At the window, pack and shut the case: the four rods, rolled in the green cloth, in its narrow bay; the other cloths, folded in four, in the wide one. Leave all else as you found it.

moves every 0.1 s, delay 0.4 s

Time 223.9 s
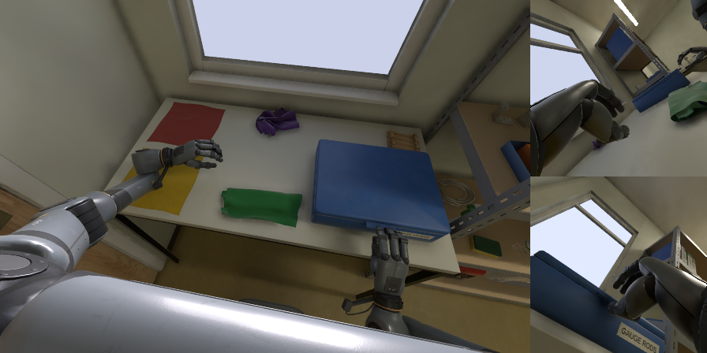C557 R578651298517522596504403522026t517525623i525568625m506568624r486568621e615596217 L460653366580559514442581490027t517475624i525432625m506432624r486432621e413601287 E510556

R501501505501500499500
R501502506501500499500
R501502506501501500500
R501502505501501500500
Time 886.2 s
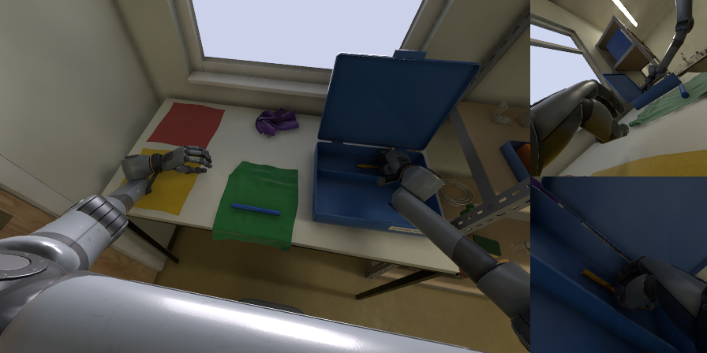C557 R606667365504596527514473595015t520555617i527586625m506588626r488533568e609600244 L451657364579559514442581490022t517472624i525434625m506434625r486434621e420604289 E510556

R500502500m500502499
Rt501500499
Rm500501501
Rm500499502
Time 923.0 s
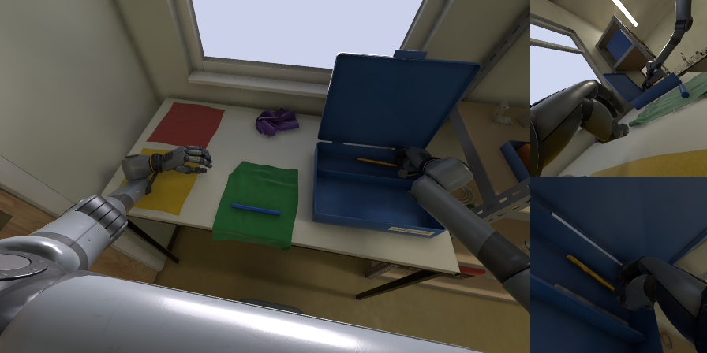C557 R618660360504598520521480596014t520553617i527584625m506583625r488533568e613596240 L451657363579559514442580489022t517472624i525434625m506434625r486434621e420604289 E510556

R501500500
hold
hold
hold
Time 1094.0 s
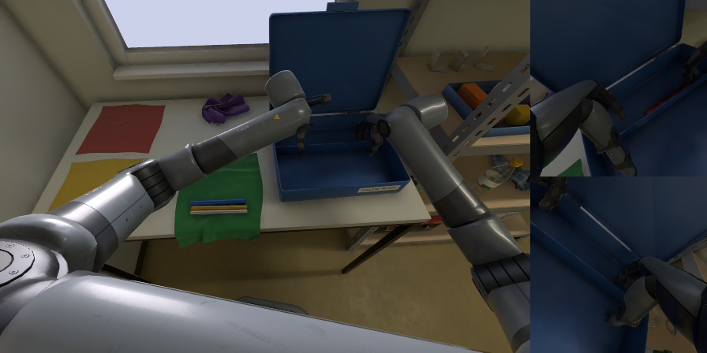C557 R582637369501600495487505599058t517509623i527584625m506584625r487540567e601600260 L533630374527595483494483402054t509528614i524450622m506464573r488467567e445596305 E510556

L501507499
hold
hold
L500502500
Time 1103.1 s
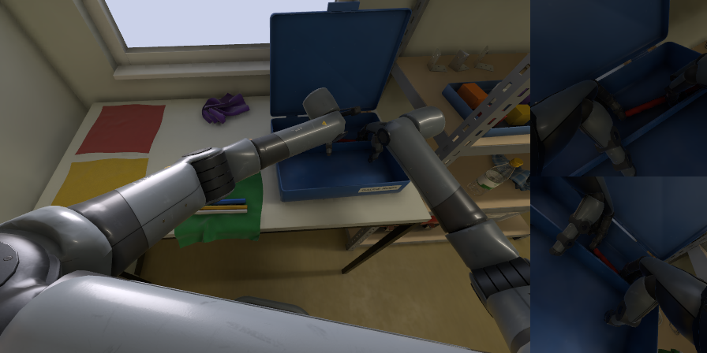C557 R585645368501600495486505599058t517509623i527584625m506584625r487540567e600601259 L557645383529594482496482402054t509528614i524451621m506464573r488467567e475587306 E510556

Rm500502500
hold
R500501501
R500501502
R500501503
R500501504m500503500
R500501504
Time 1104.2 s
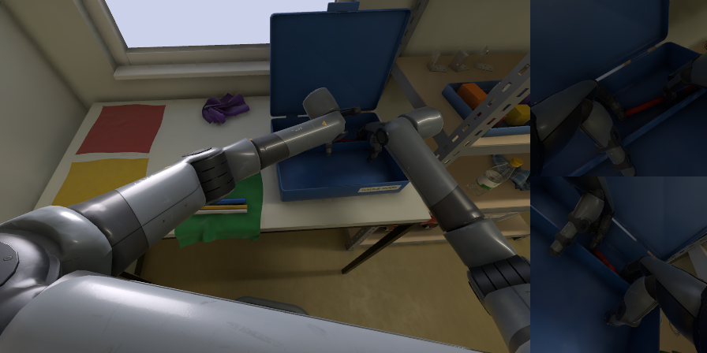C557 R585645370501600495486505599057t517509623i527584625m506581624r487540567e600601260 L557645383529594482496483402054t509528614i524451622m506464573r488467567e475587306 E510556

R500501505m500505501
R500501504
Rm500502500
R500501502m500501500
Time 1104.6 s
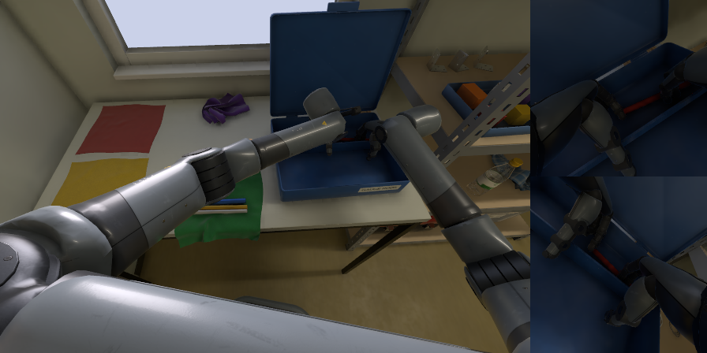C557 R585645371501600495486505599059t517509623i527584625m506585624r487540567e599601261 L557645383529594482496483402054t509528614i524451622m506464573r488467567e475587306 E510556

Rm500499500
R500500501m500499500
Rm500498500
hold
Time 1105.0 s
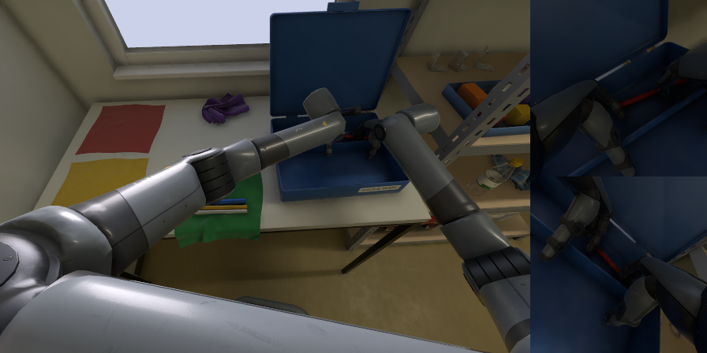C557 R585646373501600495486505599060t517509623i527584625m506588625r487540567e598600263 L557645383529594482496483402054t509528614i524451622m506464573r488467567e475587306 E510556

Rm500498500
R499499500t500505500i500495500m500495500
R499497500t500511500i499489500m500490500 L499499500
R499495499501500500500t500512500i499488500m500488500 L497499500
R500493499t500511500i499488500m500487500 L496499499
R499492498t500509500i499495500m500492500 L495499498
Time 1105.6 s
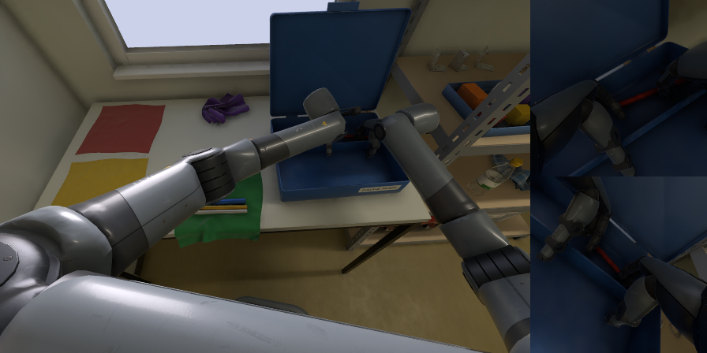C557 R584646373501600495486505599058t517510623i527584625m506585625r487540567e598600263 L557645383529594482496483402054t509528614i524451622m506464573r488467567e475587306 E510556

R498490499t500503500i499495500m500494500 L494499499
R498489499501501500500t500502500i500496500m500496500 L493498499
R498488500t500499500i500499500m500499500 L493498499
R498489500501500500500t500504499i500498499m500497499r500500499 L493498499
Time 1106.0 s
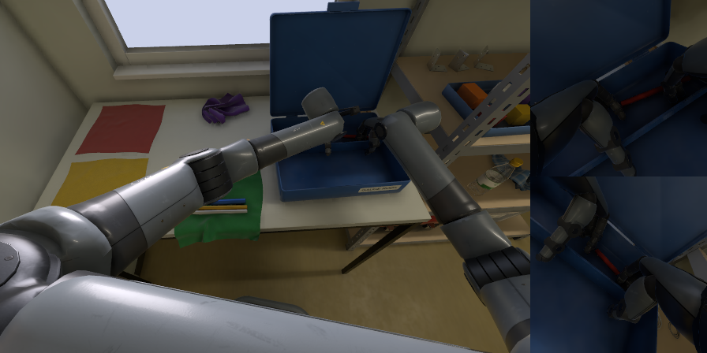C557 R584643373501600496486505599032t517522624i526571625m506571625r487540567e598600263 L556645383529594482496483402054t509528614i524451622m506464573r488467567e473588306 E510556

R498488501502501500500t500501500i500499500m500499500r500500501 L494498499
R498489501502502501500t500501500i500498500m500498500r500501500 L494498499
R498491502502502501500t500504499i500497499m500498499r500500499 L495499499
R498493502t500501500i500501500m500501500r500500499 L495499499
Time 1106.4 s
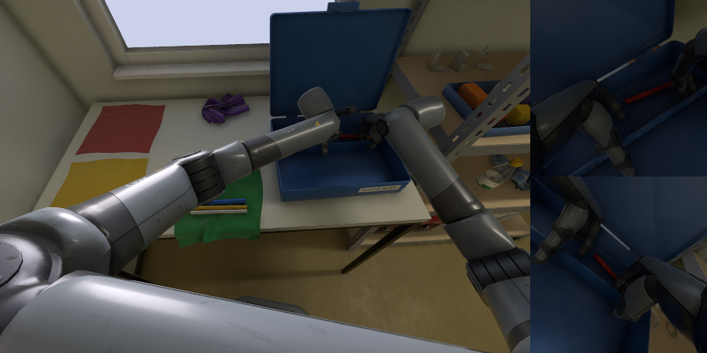C557 R583639372501600497487503599026t517525624i525567625m506567625r487540567e599600262 L553644382529594482496483402054t509528614i524450622m506464573r488467567e470590306 E510556

R498495502501501500500i500501500r500499500 L496499499
R499497501r500500501
L499500500
R500499500
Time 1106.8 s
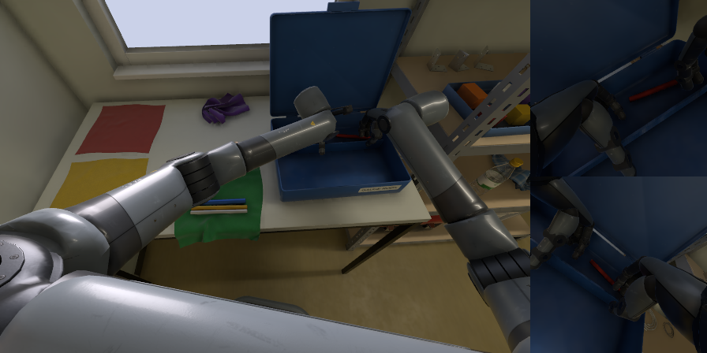C557 R582634373500600500489500599020t517528623i525564624m506564624r487541566e599599262 L550643382529594482496483402054t509528614i524450622m506464573r488467567e467591306 E510556

L500500500
hold
R500500501
R499500504500501500500
R497500508500502500500
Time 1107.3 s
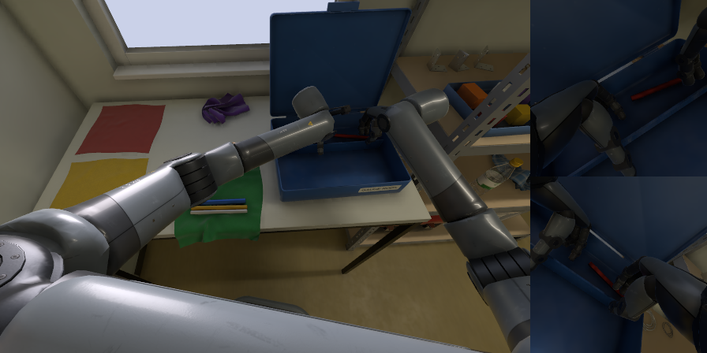C557 R582633374500600500490500600022t517527623i525566624m506566625r487540567e599599262 L549643382529594482496483402054t509528614i524450622m506464573r488467567e465591306 E510556

R496500513501503501500
R496501517501503501500
R495501519501504501500
R495504519501505500500
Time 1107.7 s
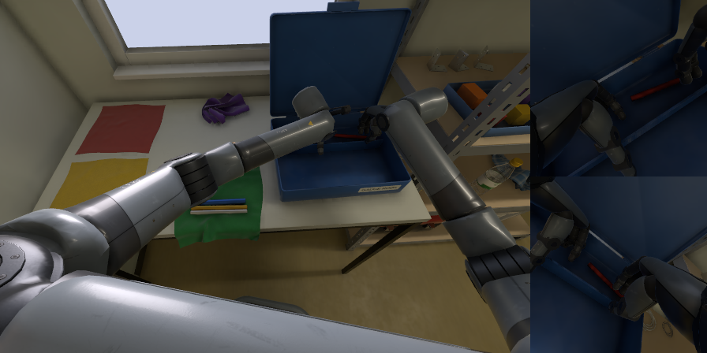C557 R582633375500600500491500600022t517527623i525566624m506566625r487540567e599599263 L549643382529594482496483402055t509528614i524450622m506464573r488467567e465591306 E510556

R495510516502504500500
R496515511502503500500
R499517506
R499515502
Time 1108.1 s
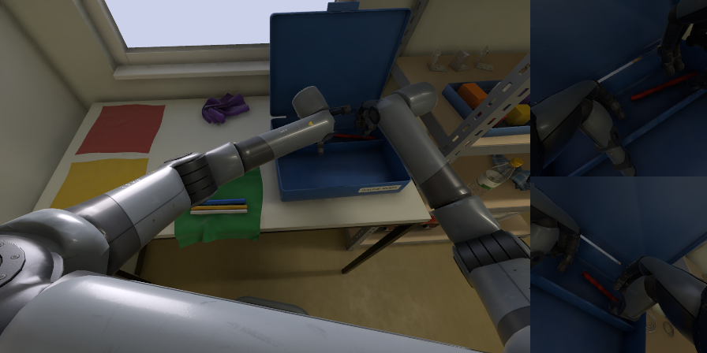C557 R580634382498600501497499600022t517527623i525566624m506566625r487540567e595598269 L549643382529594482496483402055t509528614i524450622m506464573r488467567e466591306 E510556

R500511500
R500507499
hold
R500501500
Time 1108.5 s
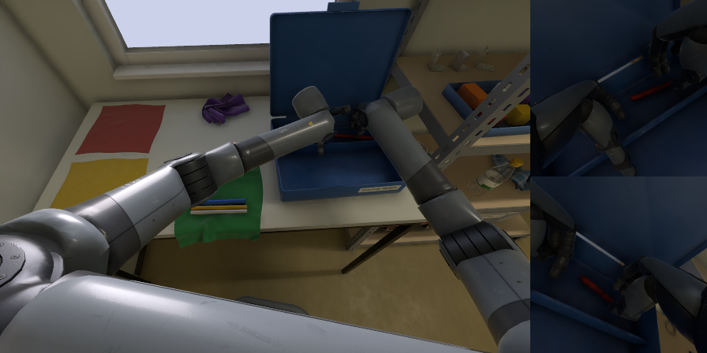C557 R579640387498600503500497600022t517527623i525566624m506566625r487540567e591598272 L549643382529594482496483402055t509528614i524450622m506464573r488467567e466591306 E510556

R500500500
hold
hold
R500501500
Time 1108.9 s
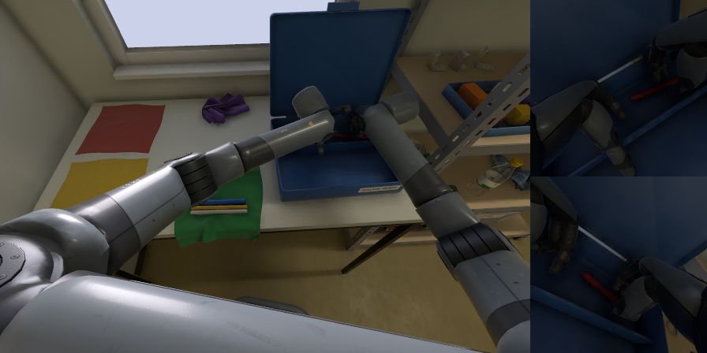C557 R579643387499600503500497600022t517527623i525566624m506566625r487540567e590599272 L549643382529594482496483402055t509528614i524450622m506464573r488467567e466591306 E510556

R500503500
R499504500
R500505500
R500505499
R500505499
R499505500
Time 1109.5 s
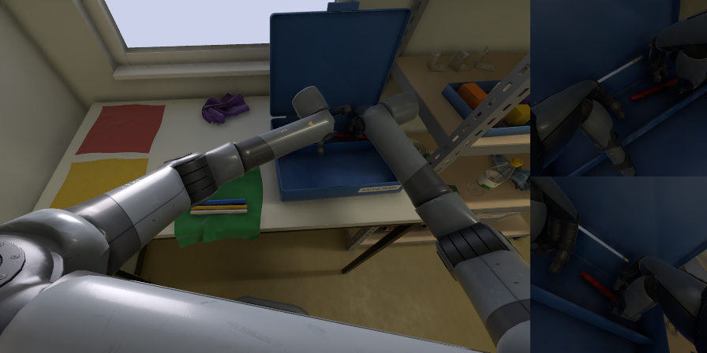C557 R579643387499600503500497600022t517527623i525566624m506566625r487540567e590599272 L549643382529594482496483402055t509528614i524450622m506464573r488467567e466591306 E510556

R500505500499500500500
R500504500
R500500500500500500500
hold
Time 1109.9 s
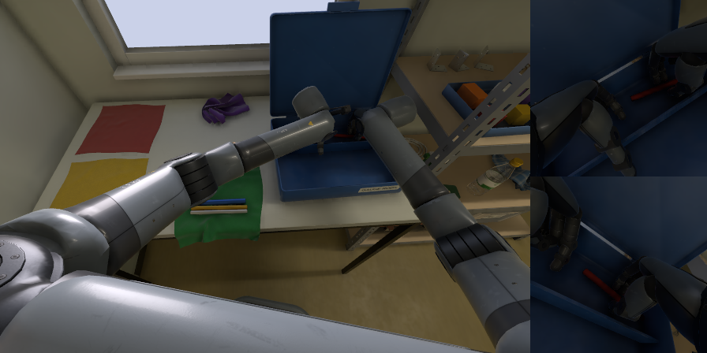C557 R579646387499600503500497600022t517527623i525566624m506566625r487540567e589599272 L549643382529594482496483402055t509528614i524450622m506464573r488467567e466591306 E510556

hold
hold
hold
hold
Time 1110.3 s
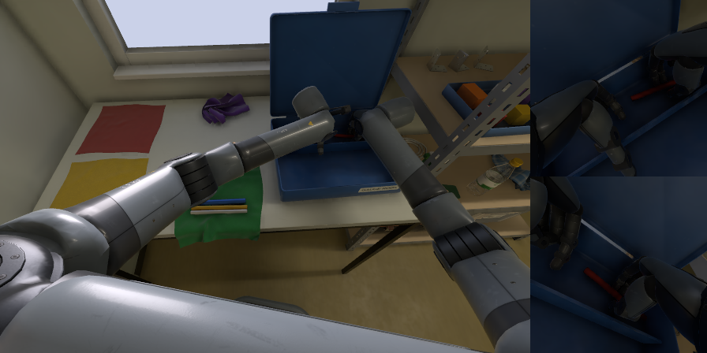C557 R579647387498600502500498600022t517527623i525566624m506566625r487540567e589599273 L549643382529594482496483402055t509528614i524450622m506464573r488467567e466591306 E510556

Rt500502500i500499500m500498500
Rt500504500i500496500m500495500
Rm500495500
Rt500504500i500496500m500495500
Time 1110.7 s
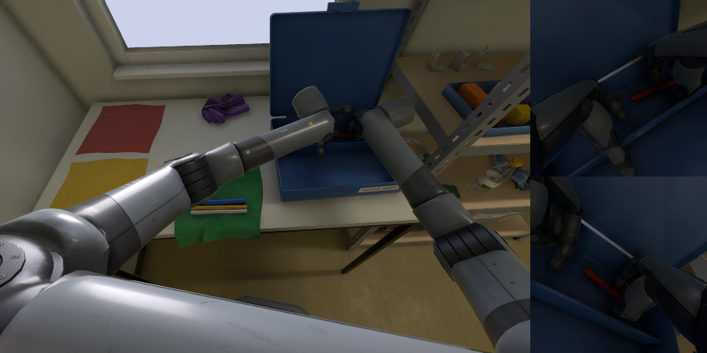C557 R579647387498600502500498600022t517527623i525566624m506566625r487540567e589599272 L549643382529594482496483402055t509528614i524450622m506464573r488467567e466591306 E510556

Rt500504500i500496500m500496500
Ri500496500
Rt499500500i500499500
Rt500504499i500499500m500498499r500500498
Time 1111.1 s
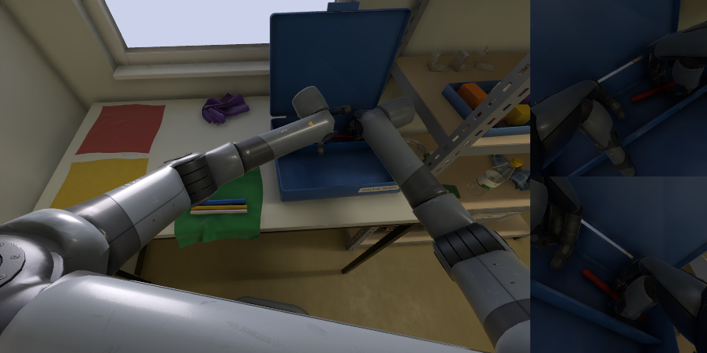C557 R579647387498600502500498600015t517530623i525563624m506562625r487540567e589599272 L549643382529594482496483402055t509528614i524450622m506464573r488467567e466591306 E510556

Rt500505498i500498499m500497498r500500497
Rt501507498i500497499m500496498
Ri500496499r500500497
Rm500497499r500500497
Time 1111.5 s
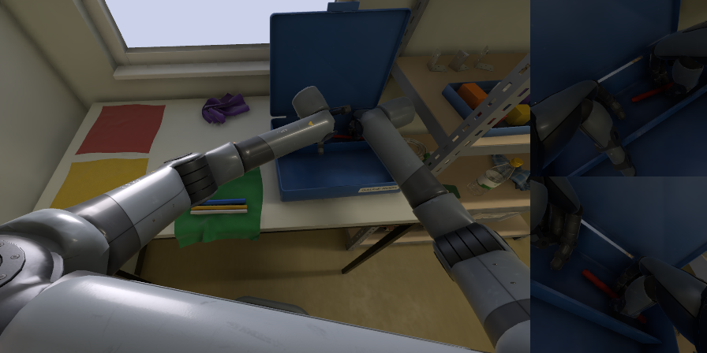C557 R579646387498600503500497600011t517532624i525561625m506559625r487540567e589599272 L549643382529594482496483402055t509528614i524450622m506464573r488467567e466591306 E510556

hold
Ri500497499r500500497
hold
hold
Rr500501498
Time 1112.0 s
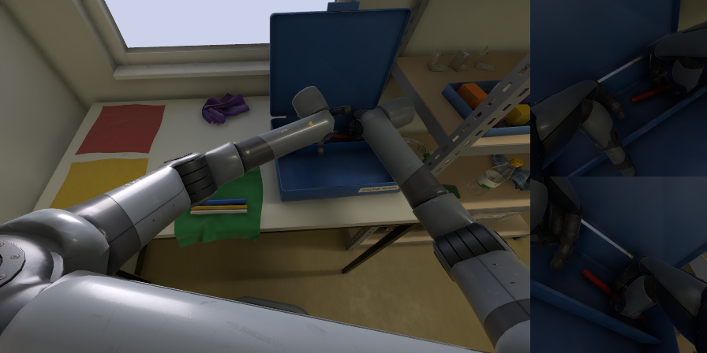C557 R579647387498600503500497600009t517533623i525560625m506558624r487540563e589599272 L549643382529594482496483402055t509528614i524450622m506464573r488467567e466591306 E510556

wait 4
R499500499500498500500
R499500499500496500500
R499499499500495500500
R499499499500494500500
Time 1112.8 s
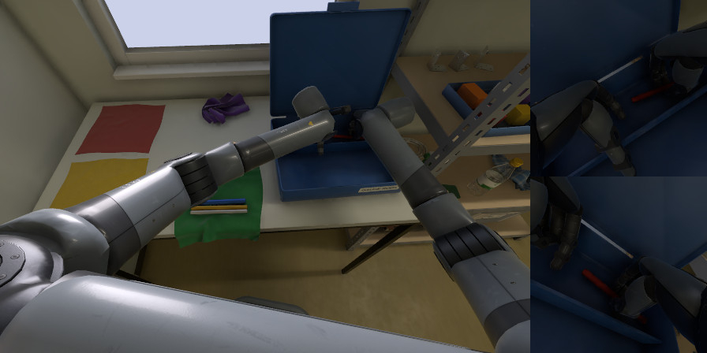C557 R579647387498600503500497600009t517533623i525560624m506558624r487541558e589599272 L549643382529594482496483402055t509528614i524450622m506464573r488467567e466591306 E510556

R499499498500493500500
R500499498501493500500
R500499499501493500500
R500500499500494500500
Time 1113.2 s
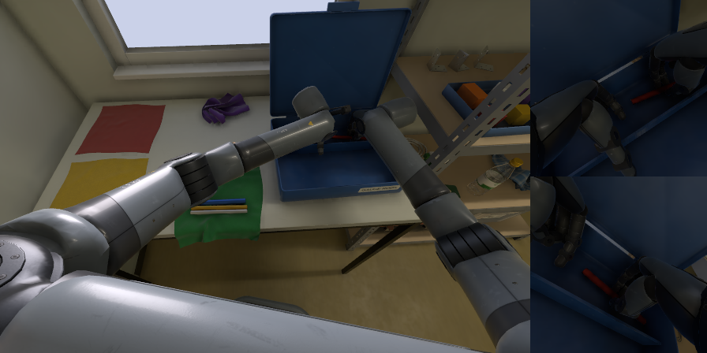C557 R578647386498600502494498600009t517533623i525560625m506558624r487541558e590599272 L549643382529594482496483402055t509528614i524450622m506464573r488467567e466591306 E510556

R500500499500495500500
R500500499500496500500
R500499499500497500500
hold
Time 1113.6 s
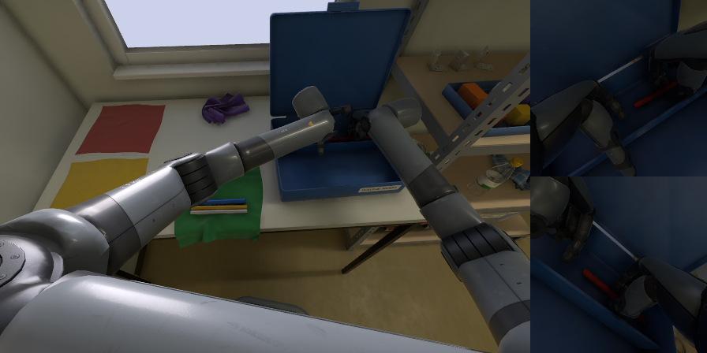C557 R578646386498600503484497599009t517533623i525560624m506558624r487541558e591598272 L549643382529594482496483402055t509528614i524450622m506464573r488467567e466591306 E510556

hold
R500500500499498500500
R500500501499496500500
R500500501500496500500
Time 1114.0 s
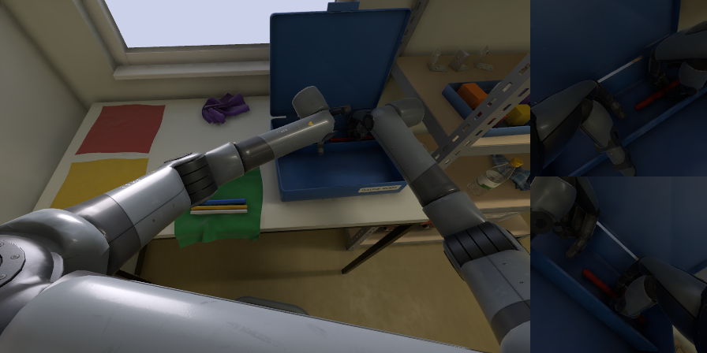C557 R578646385498600503479497598009t517533623i525560624m506558624r487541558e592597272 L549643382529594482496483402055t509528614i524450622m506464573r488467567e466591306 E510556

R500500500500497500500
hold
R500500500500499500500
hold
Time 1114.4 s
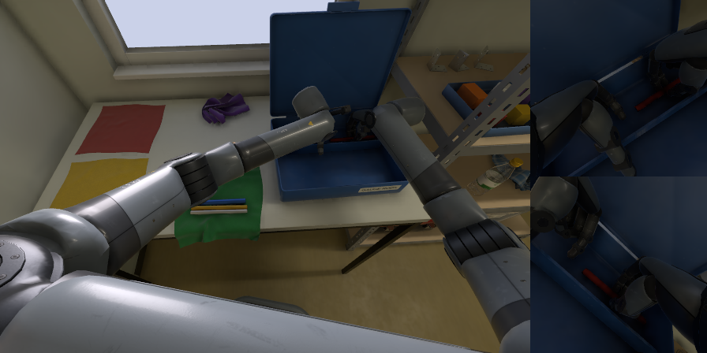C557 R578647386498600502475498597009t517533623i525560624m506558624r487541558e592597273 L549643382529594482496483402055t509528614i524450622m506464573r488467567e466591306 E510556

hold
Rt500504499m500499500r500501500
Rt500501500i500499500r500501500
Rt500499500i500501500m500501500r500499500
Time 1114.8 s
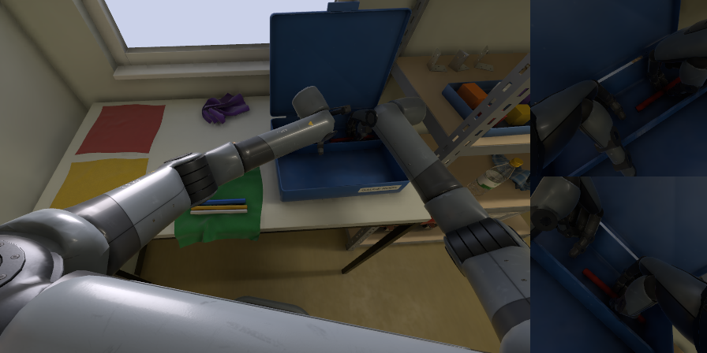C557 R578647386498600502473498596009t517533623i525560624m506558624r487541558e592596273 L549643382529594482496483402055t509528614i524450622m506464573r488467567e466591306 E510556

Rt500499500i500502500m500501500r500499500
Rt500498500i500502500m500502500
Rt500497500i500503500m500503500
Rt500497500i500503500m500504500
Rm500504500r500500501
Rt500498500
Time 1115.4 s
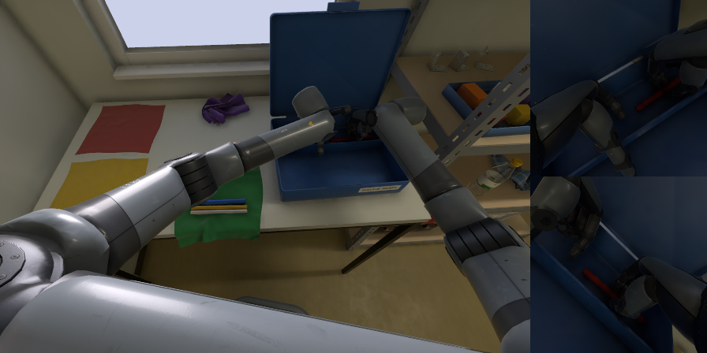C557 R578647386498600502473498596012t517532623i525562625m506559624r487541558e592596273 L549643382529594482496483402055t509528614i524450622m506464573r488467567e466591306 E510556

Rt500499500i500501500
hold
hold
hold
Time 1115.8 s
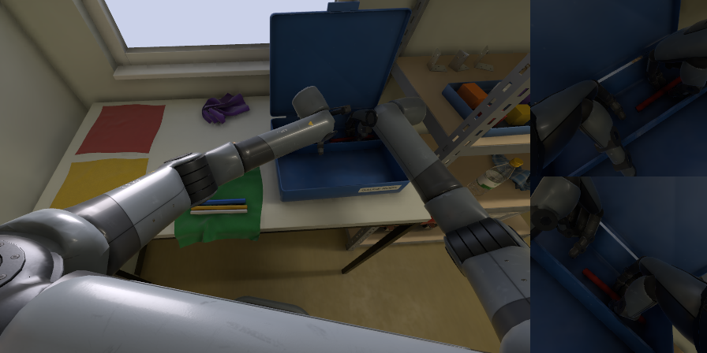C557 R578647386498600502473498596018t517529623i525565625m506563624r487541559e592596273 L549643382529594482496483402055t509528614i524450622m506464573r488467567e466591306 E510556

hold
R501499500500501500500 L501501500
L502501500
R501499500500502501500m500501500r500499503 L503502500499500499500
R501499500499502502500r500499505 L504503501499500498500
R501499500499502502500m500501500r500499506 L504504501
R501499500500502502500m500501500 L504504501500499499500
R501500500500502501500r500500503 L503503500499499499500
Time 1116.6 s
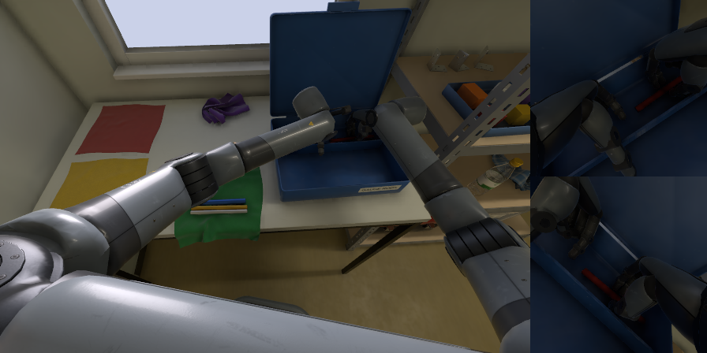C557 R578646386498600502473498596020t517528623i525565625m506564625r487541559e592596273 L550644382529594482496483402055t509528614i524450622m506464573r488467567e466591306 E510556

R501499500500502501500 L503501500
hold
hold
hold
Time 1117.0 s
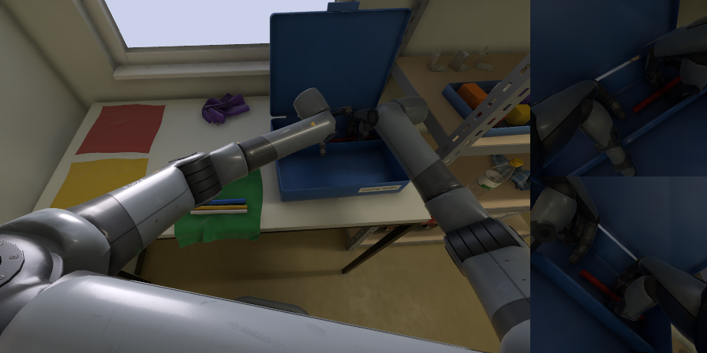C557 R579646386495600501476498597020t517528623i525565625m506565625r487540565e592596273 L552645382531593481496482402055t509528614i524450622m506464573r488467567e468591306 E510556

L500500500
L502500500
L504500500
L505501499500501499500
L505501499
hold
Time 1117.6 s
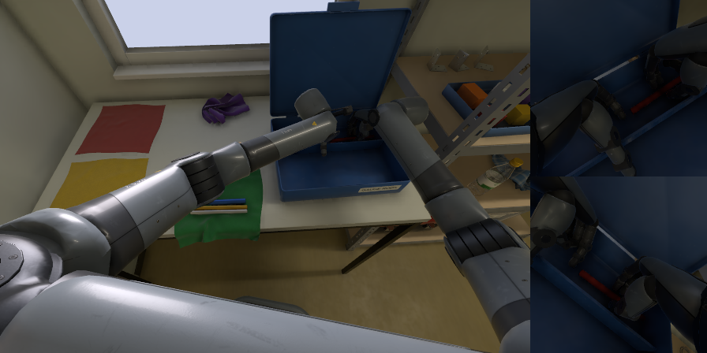C557 R579646386494600501478498598020t517528623i525565625m506566625r487540567e592596273 L552646382531593481497481402055t509528614i524450622m506464573r488467567e469590306 E510556

hold
L500500500
hold
hold
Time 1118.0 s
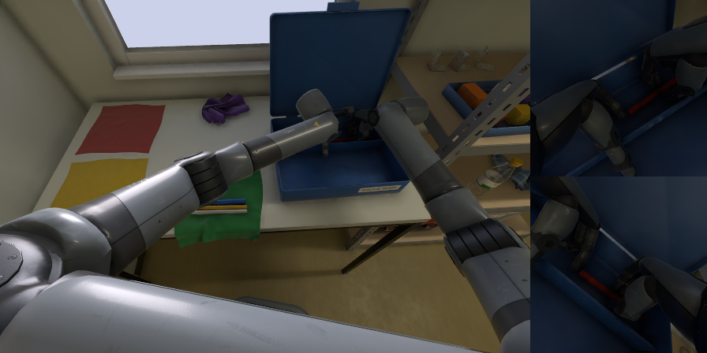C557 R579646386494600501478498598020t517528623i525565625m506566625r487540567e592596273 L554646382532593480496481402055t509528614i524450622m506464573r488467567e471590305 E510556

hold
L501500500
hold
L502500500
L502500500
L503499500
L503499500
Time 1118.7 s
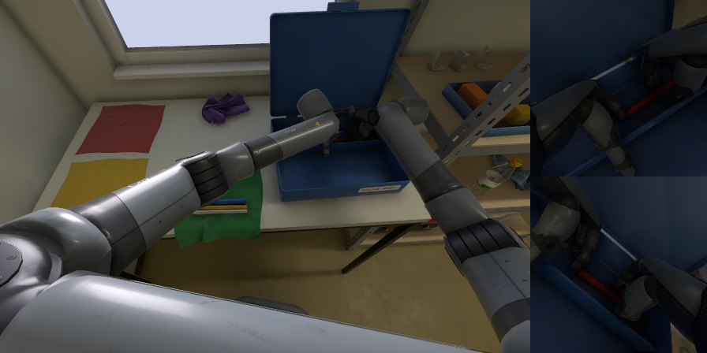C557 R579646386494600501478498598020t517528623i525565625m506566625r487540567e592596273 L555646382532593480496481402055t509528614i524450622m506464573r488467567e472589305 E510556

L504499500
L504500500
L500500500
hold
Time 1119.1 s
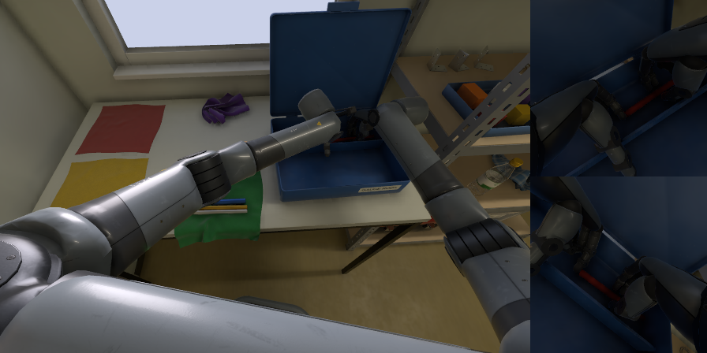C557 R579646386494600501478498598020t517528623i525565625m506566625r487540567e592596273 L556646383532593480496481402055t509528614i524451622m506464573r488467567e473589305 E510556

hold
hold
hold
hold
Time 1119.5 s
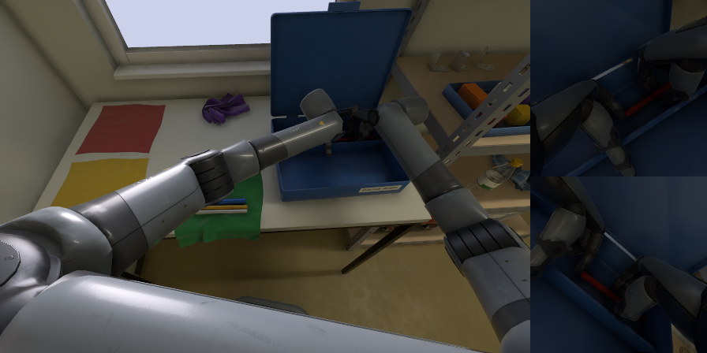C557 R579646386494600501478498598020t517528623i525565625m506566625r487540567e592596273 L557646383532593480496481402054t509528614i524451621m506464573r488467567e474588305 E510556

hold
L501500500
hold
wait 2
L501499499
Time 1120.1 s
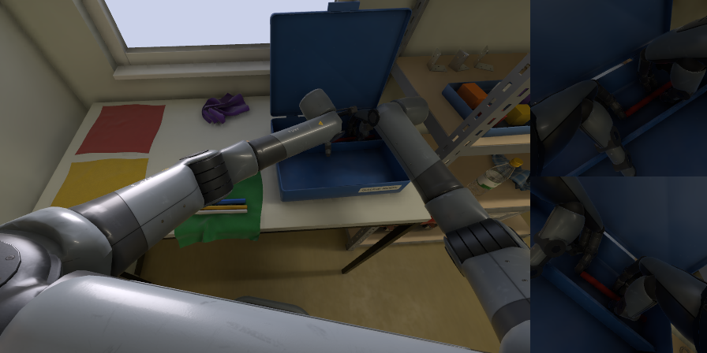C557 R579646386494600501478498598020t517528623i525565625m506566625r487540567e592596273 L556646383532593480496481402055t509528614i524451622m506464573r488467567e474588305 E510556

L502499499
L502498500
L502497500
L502496500
L502496500
L502495500
L501495499
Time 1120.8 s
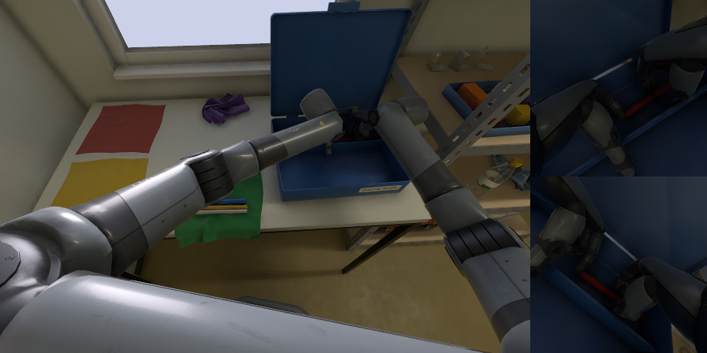C557 R579646386494600501478498598020t517528623i525565625m506566625r487540567e592596273 L557646383532593480496481402054t509528614i524451621m506464573r488467567e474588305 E510556

L502496499
L502497500
L502497500
hold
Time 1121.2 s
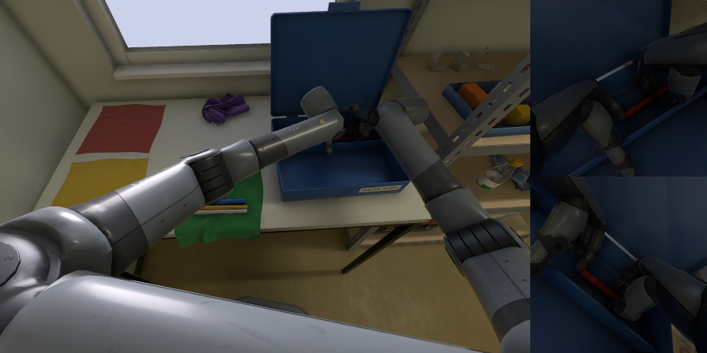C557 R579646386494600501478498598020t517528623i525565625m506566625r487540567e592596273 L557644383532593480496481402054t509528614i524451621m506464573r488467567e474588305 E510556

L501499499
hold
hold
hold
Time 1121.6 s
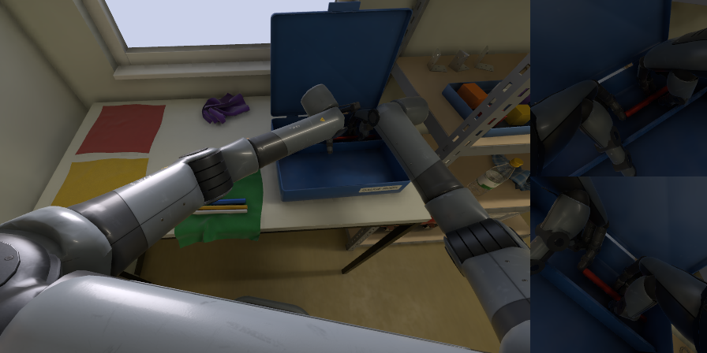C557 R579646386494600501478498598020t517528623i525565625m506566625r487540567e592596273 L557643383532593480496481402054t509528614i524451621m506464573r488467567e474588306 E510556

Rt500504500i500495500m500495500
hold
Ri500495500m500495500
Rt500504500i500496500m500495500
Rt500502499i500499499m500499499
Rt500506499i500497499m500498499r500500498
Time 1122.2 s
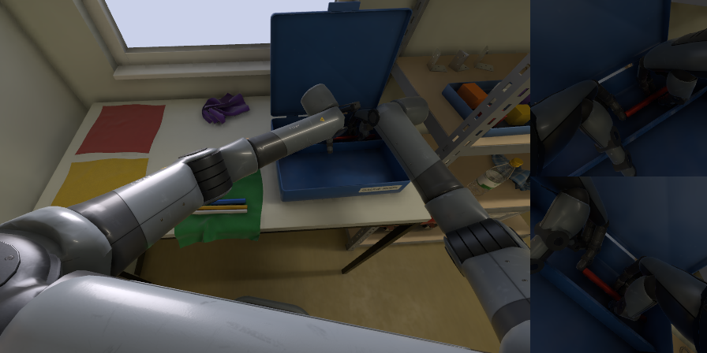C557 R579646386494600501478498598019t517529623i525565625m506565625r487540567e592596273 L557643383532593480496481402054t509528614i524451621m506464573r488467567e473588306 E510556

Rt501508497i500497498m500498498r500500497
Rt501507498
Rt501508498i500495499m500497499r500500497
Rr500500497
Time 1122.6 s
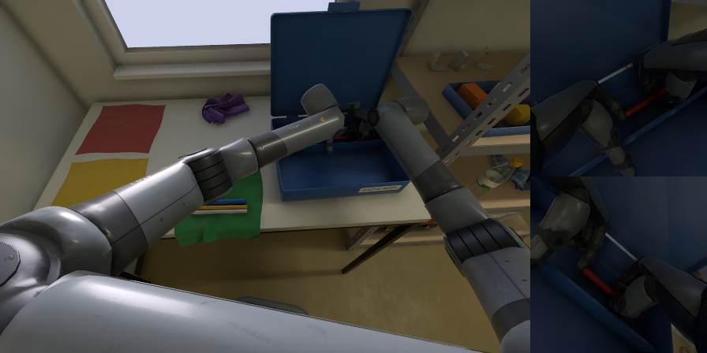C557 R579646386494600501478498598011t517532624i525560625m506559625r487540567e592596273 L557643383532593480496481402054t509528614i524451621m506464573r488467567e473588306 E510556

hold
Rr500500497
hold
hold
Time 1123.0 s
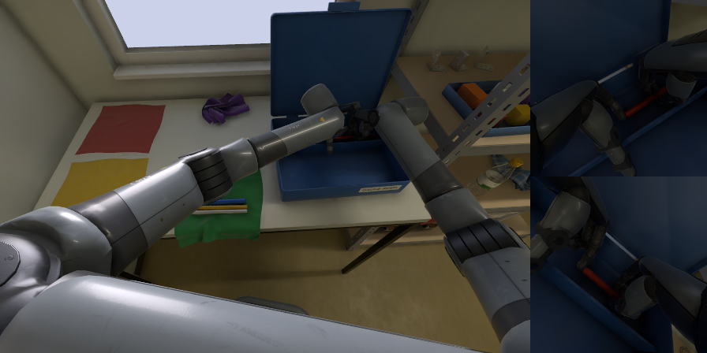C557 R579646386494600501478498598010t517533623i525560624m506559624r487540563e592596273 L557643383532593480496481402054t509528614i524451621m506464573r488467567e473588306 E510556

Rr500501498
hold
hold
Rr500501498
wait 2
L498499499
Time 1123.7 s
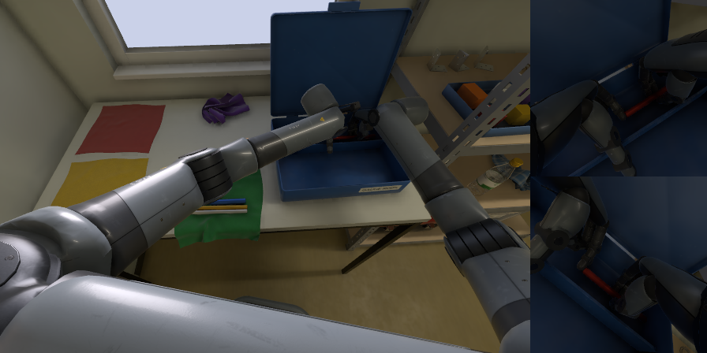C557 R579646386494600501478498598010t517533623i525559625m506559624r487541558e592596273 L557643383532593480496481402054t509528614i524451621m506464573r488467567e473588306 E510556

L494498498
L490498498
L490498498
L494499499
L498499500
hold
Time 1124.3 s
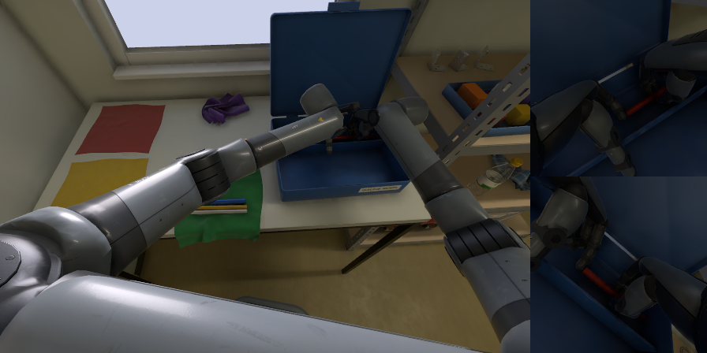C557 R579646386494600501478498598010t517533623i525559625m506559624r487542556e592596273 L556642382532593480496481402055t509528614i524451622m506464573r488467567e471589306 E510556

hold
R498494499501501499500 L497496499501500501500
R496488499501501497500 L493491498
R495481499501502497500 L487487496501501501500
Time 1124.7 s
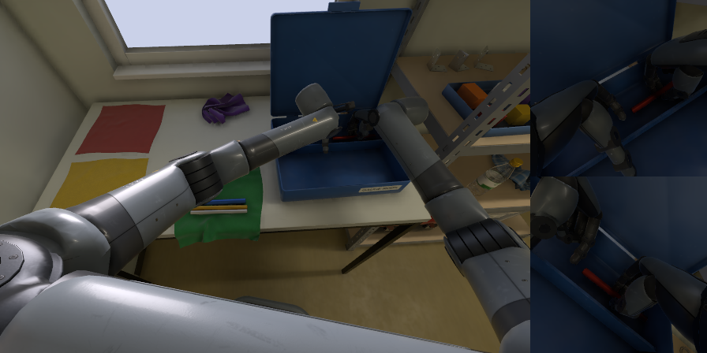C557 R579646386494600501478498598010t517533623i525559625m506559624r487542556e592596273 L553642382532593480496481402055t509528614i524451622m506464573r488467567e468590306 E510556

R493475498501503497500 L482483495502502502500e475502505
R492469496501503497500 L478480494503503503500e470501505
R490468494500503498500 L475480492503503503500e470502503
R484474490501503498500 L473480491503503503500
